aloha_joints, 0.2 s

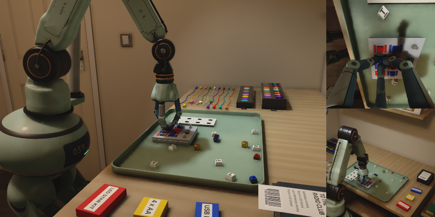R joints -12 18 126 -4 28 45, 358 77 42, 0 -1 -100, 87 -49 0, 8, tips 0 -15 146, 11 7 145, -6 4 143. Torso joints 258. Base. Camera 644 -768 352, -32 91 -27, 95 32 -4
[-0.205, 0.308, 2.195, -0.076, 0.492, 0.785, 0.05, 0.000, -0.015, 0.146, 0.011, 0.007, 0.145, -0.006, 0.004, 0.143, 0.258, 0.000, 0.000, 0.000]

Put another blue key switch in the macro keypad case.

[-0.204, 0.312, 2.194, -0.076, 0.487, 0.784, 0.04, 0.000, -0.015, 0.146, 0.011, 0.007, 0.145, -0.006, 0.004, 0.143, 0.258, 0.000, 0.000, 0.000]
